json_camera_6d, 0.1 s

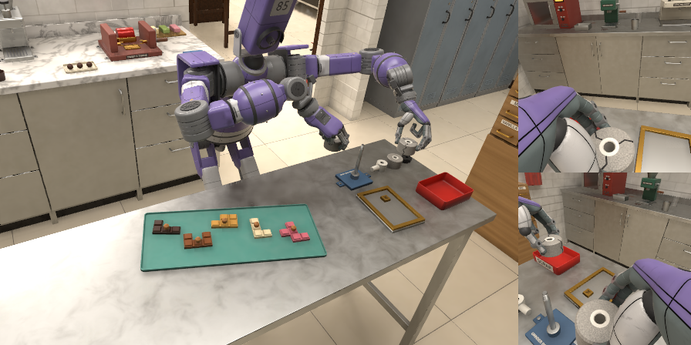R 229 -100 1265, 23 52 82, 76 43 -49, 49, tips 15 15 124, 24 80 125, 6 79 125, -10 43 56. L 482 -93 1314, -32 93 18, -85 -36 37, 49, tips 14 -14 125, 24 -79 125, 6 -78 125, -11 -42 56. Base. Camera 833, 8 -81 -58
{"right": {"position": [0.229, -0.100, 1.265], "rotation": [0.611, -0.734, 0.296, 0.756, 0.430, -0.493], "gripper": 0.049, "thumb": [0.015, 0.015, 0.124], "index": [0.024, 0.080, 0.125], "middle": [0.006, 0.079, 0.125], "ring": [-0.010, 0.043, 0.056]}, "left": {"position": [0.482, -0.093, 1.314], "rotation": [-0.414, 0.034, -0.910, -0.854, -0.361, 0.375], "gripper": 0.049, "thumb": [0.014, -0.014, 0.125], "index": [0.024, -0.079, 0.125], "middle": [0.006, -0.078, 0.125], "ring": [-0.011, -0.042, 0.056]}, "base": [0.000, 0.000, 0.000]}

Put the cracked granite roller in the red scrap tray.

{"right": {"position": [0.274, -0.109, 1.286], "rotation": [0.610, -0.736, 0.294, 0.755, 0.428, -0.497], "gripper": 0.034, "thumb": [0.020, 0.060, 0.108], "index": [0.021, 0.055, 0.120], "middle": [0.005, 0.056, 0.118], "ring": [-0.010, 0.043, 0.056]}, "left": {"position": [0.527, -0.066, 1.322], "rotation": [-0.340, 0.062, -0.938, -0.902, -0.305, 0.307], "gripper": 0.034, "thumb": [0.019, -0.058, 0.110], "index": [0.022, -0.055, 0.120], "middle": [0.005, -0.056, 0.118], "ring": [-0.011, -0.042, 0.056]}, "base": [0.000, 0.000, 0.000]}
